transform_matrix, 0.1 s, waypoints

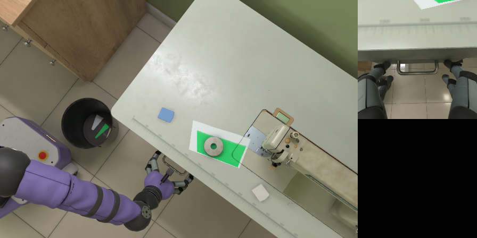R 379 -611 687, 59 0 -81, 0 -100 0, 112, tips 19 -64 147, 18 64 147, -18 64 147, -18 -64 147. Camera 410 -615 1742, 10 8 -99, 59 -81 0
matrix: 0.809 -0.001 0.588 0.379 0.001 -1.000 -0.003 -0.611 0.588 0.003 -0.809 0.687; gripper: 0.112; thumb: 0.019 -0.064 0.147; index: 0.018 0.064 0.147; middle: -0.018 0.064 0.147; ring: -0.018 -0.064 0.147

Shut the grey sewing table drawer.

matrix: 0.809 -0.004 0.588 0.374 -0.001 -1.000 -0.005 -0.611 0.588 0.004 -0.809 0.687; thumb: 0.018 -0.063 0.147; index: 0.018 0.063 0.147
